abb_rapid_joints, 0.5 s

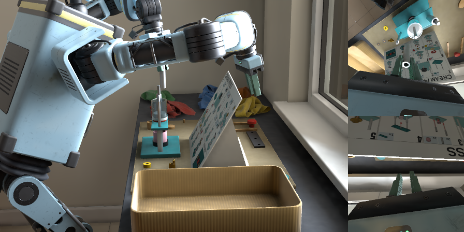R joints 139 58 -110 100 89 -80 56, 555 -357 264, 25 -7 -97, 25 97 0, 21. L joints 140 8 -91 107 -74 73 -151, 370 -87 324, 9 -24 -97, 94 34 1, 18. Torso joints 417. Base. Camera -489 -1592 654, 49 82 -28, 85 -52 -3
T_ROB_R: MoveAbsJ [138.8,57.9,-109.8,100.5,89.2,-79.6,56.2], vmax, fine, tool0;
T_ROB_R: g_MoveTo 20.8;
T_ROB_L: MoveAbsJ [139.8,8.2,-90.7,106.9,-73.7,73.1,-151.2], vmax, fine, tool0;
T_ROB_L: g_MoveTo 17.6;
Set_torso [416.7];
Set_base [0.0,0.0,0.0];

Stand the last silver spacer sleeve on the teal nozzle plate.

T_ROB_R: MoveAbsJ [138.7,58.0,-109.8,100.5,89.2,-79.6,56.2], vmax, fine, tool0;
T_ROB_L: MoveAbsJ [139.7,4.2,-90.5,108.5,-74.3,71.0,-150.1], vmax, fine, tool0;
T_ROB_L: g_MoveTo 7.8;
Set_base [-0.1,-0.1,0.0];
